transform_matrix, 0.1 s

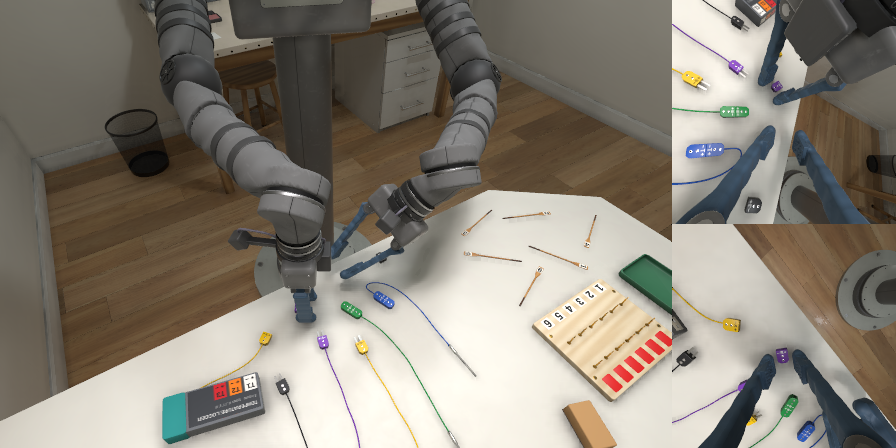R 669 -62 795, 0 0 -100, -99 14 0, 26. L 608 11 825, 1 -65 -76, -81 -45 38, 26. Camera 1042 -61 1381, -69 10 -72, 14 99 -1
right matrix: -0.145 -0.989 -0.002 0.669 -0.989 0.145 -0.001 -0.062 0.001 0.002 -1.000 0.795; gripper: 0.026
left matrix: 0.592 -0.806 0.011 0.608 -0.607 -0.454 -0.652 0.011 0.530 0.380 -0.758 0.825; gripper: 0.026

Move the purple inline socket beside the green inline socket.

right matrix: -0.145 -0.989 0.000 0.669 -0.989 0.145 0.000 -0.062 0.000 0.000 -1.000 0.792; gripper: 0.016
left matrix: 0.592 -0.806 0.011 0.608 -0.607 -0.454 -0.652 0.011 0.531 0.380 -0.758 0.825
